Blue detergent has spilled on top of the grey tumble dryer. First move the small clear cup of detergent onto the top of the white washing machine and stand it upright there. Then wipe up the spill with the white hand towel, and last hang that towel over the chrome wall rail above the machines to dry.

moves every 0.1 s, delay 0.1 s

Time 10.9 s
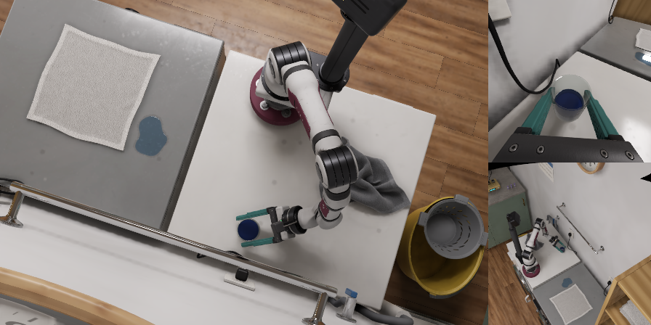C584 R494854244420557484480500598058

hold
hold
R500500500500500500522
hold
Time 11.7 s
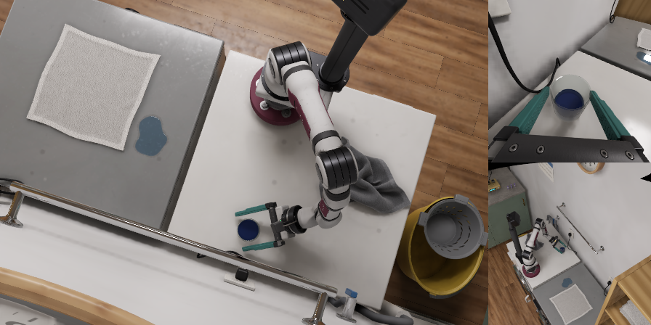C584 R494855244420557483479500598080

R500499500
R501493500
R502484501
R503472501
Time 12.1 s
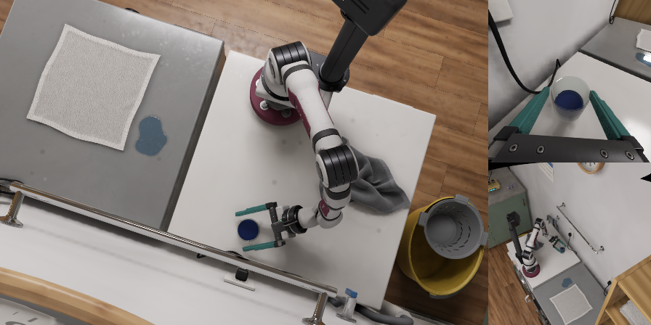C584 R494852244420557483479500598080

R501465501500501500500
R491470504500503500500
R478479508500505500500
R464491512500507501500
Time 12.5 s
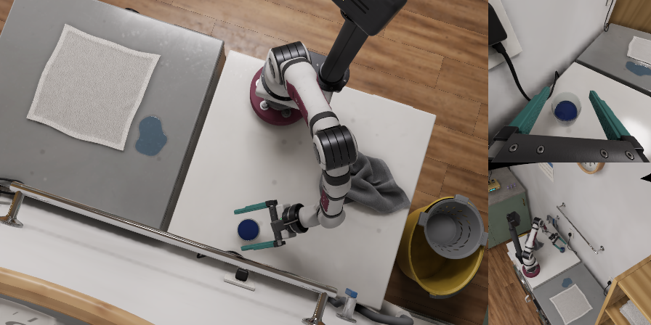C584 R492839245420558485482500598080

R455499515500508501500
R451503520500508501500
R452504523500509501500
R453504526500509501500
